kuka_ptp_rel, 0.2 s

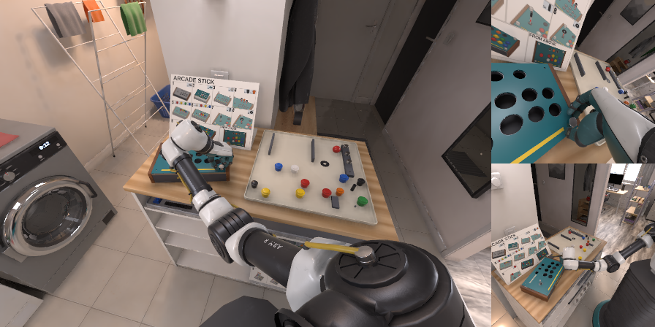R joints 44 -1 66 -39 -104 79, 565 -327 75, 0 0 -100, 0 -100 0, 22, tips 12 28 124, 24 65 126, 6 65 125, -10 40 65, -21 39 58. Torso joints 364. Base. Head -38 42. Camera 71 -54 611, 57 -46 -69, -61 -79 2

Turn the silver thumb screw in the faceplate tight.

PTP_REL {A1 -0.13, A2 0.05, A3 0.31, A4 0.04, A5 -0.10, A6 -0.10}
GRIP(24.9)
SET_thumb({thumb_x 1.4, thumb_y 2.5, thumb_z -0.1})
SET_little({little_x -0.4, little_y -0.3, little_z 1.2})
SET_base({forward 0.3, left 0.2, turn_left 0.01})
